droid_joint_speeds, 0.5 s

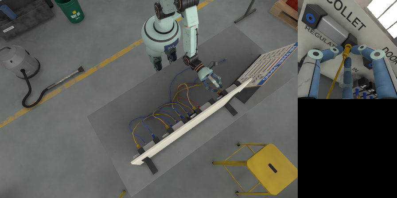R joints 12 34 121 -17 -66 87, 646 -76 1091, 99 5 -10, 7 -98 17, 21, tips 0 -19 147, 15 9 146, -16 10 147. Torso joints 314. Base. Camera 835 -601 2083, -35 14 -93, 55 83 -8

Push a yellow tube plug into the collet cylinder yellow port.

[-0.01, 0.01, 0.01, 0.01, -0.02, -0.01, 1.00, 0.000, 0.020, 0.000, -0.018, -0.010, 0.001, 0.008, -0.006, -0.001, 0.000, 0.000, 0.000, 0.000]
